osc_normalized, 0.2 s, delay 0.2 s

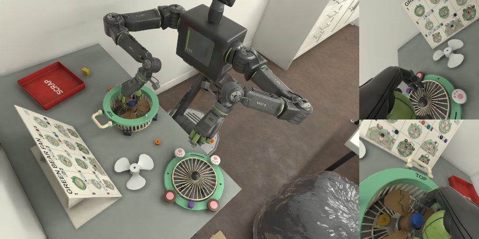R 470 -61 97, -1 0 -100, 92 -38 -1, 32, tips 15 23 124, 24 71 126, 6 70 126, -10 40 66, -22 40 59. L 440 315 198, 0 0 -100, -100 0 0, 54, tips 15 -12 124, 24 -81 125, 6 -81 125, -10 -40 66, -21 -39 60. Base. Camera 921 536 962, -50 -35 -79, -68 72 12

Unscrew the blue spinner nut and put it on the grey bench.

[-0.001, -0.004, -0.001, 0.002, -0.006, -0.069, 0.60, 0.001, 0.016, 0.000, 0.000, -0.023, -0.002, 0.000, 0.015, -0.005, 0.000, 0.000, 0.000, 0.000, 0.000, 0.000, 0.000, -0.001, 0.000, 0.000, 0.000, 0.000, -0.12, 0.000, 0.000, 0.000, 0.000, 0.000, 0.000, 0.000, 0.000, 0.000, 0.000, 0.000, 0.000, 0.000, 0.000, 0.000, 0.000, 0.000, 0.000]
